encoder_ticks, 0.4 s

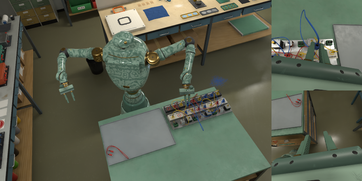R joints 86 92 -82 117 -93 53 -29, 460 -375 241, 57 41 -71, 58 -81 0, 40. L joints 64 127 -87 131 61 -26 54, 307 552 190, 68 17 -71, 25 -97 1, 14. Torso joints 391. Base. Camera 1387 513 1640, -61 -21 -77, -22 97 -9
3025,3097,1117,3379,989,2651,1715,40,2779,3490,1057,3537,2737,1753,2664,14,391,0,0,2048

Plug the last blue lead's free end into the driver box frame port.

3025,3098,1117,3379,989,2650,1715,40,2786,3490,1053,3539,2728,1746,2671,0,391,0,0,2048
